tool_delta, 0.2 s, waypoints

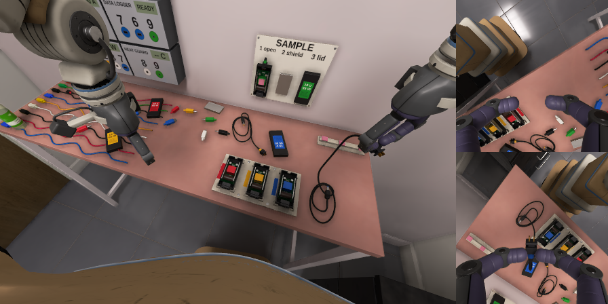R 270 265 204, 0 100 -1, -93 0 -36, 9, tips 0 -14 130, 0 12 131. L -187 320 233, 0 100 0, -66 0 75, 32, tips 0 25 130, 0 -24 131. Base. Head 9 54. Camera 527, 0 81 59, 100 0 0

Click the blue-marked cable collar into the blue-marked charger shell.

R468482532500500519491t500507496i500489494 L499501500500500499499t500501500i500499500 B500500501 E499500
